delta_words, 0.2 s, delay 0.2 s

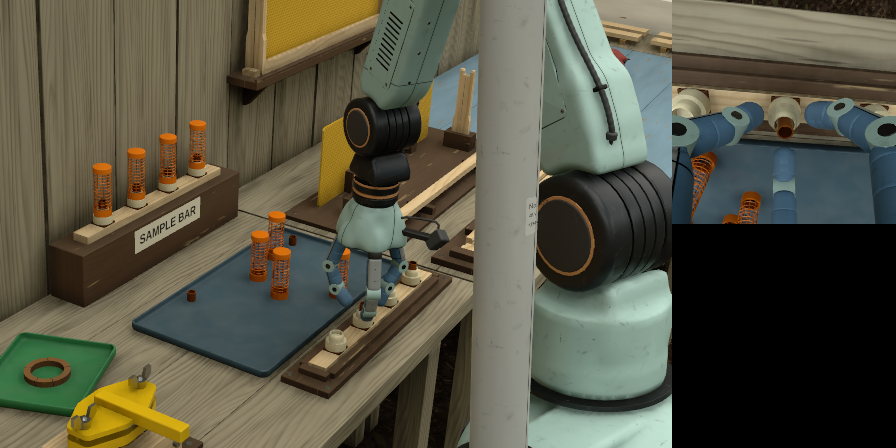R 90 717 1308, 0 100 1, -81 0 -59, 34, tips 0 -25 146, 22 13 147, -22 13 147. Base. Camera 776, 3 42 91, 100 -7 0

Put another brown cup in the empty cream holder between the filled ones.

R left 8 up 36 away 22 ccw 1 open 1t500500500i500500500m500500500 B500500500
